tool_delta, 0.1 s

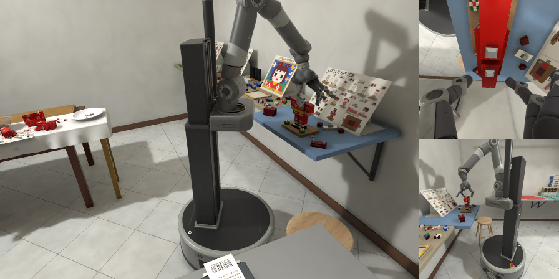R 482 474 1286, 14 93 -35, 93 -1 36, 72, tips 0 -49 176, 30 124 157, 0 47 178, -30 125 157. Base. Camera 1427, -3 45 89, 100 7 0

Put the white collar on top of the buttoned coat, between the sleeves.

R497500493500500500501t500499500i500500500m500500500r500499501 B500500500
